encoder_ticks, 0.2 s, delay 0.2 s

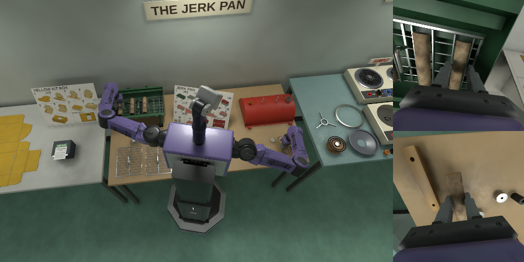R joints 140 105 15 90 -81 -77 -6, 346 -579 43, 0 0 -100, -40 92 0, 31. L joints 98 81 58 67 -56 -81 22, 433 647 139, 0 0 -100, -27 96 0, 40. Torso joints 794. Base. Camera -475 -72 1591, 48 8 -88, 16 -99 0
3642,3246,2223,3072,1124,1175,1975,31,3165,2974,2709,2812,1412,1125,2299,40,794,0,0,2048

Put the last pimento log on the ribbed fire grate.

3525,3315,2550,3188,1220,886,2087,0,3294,3039,2780,2963,1403,896,2503,40,794,0,0,2048
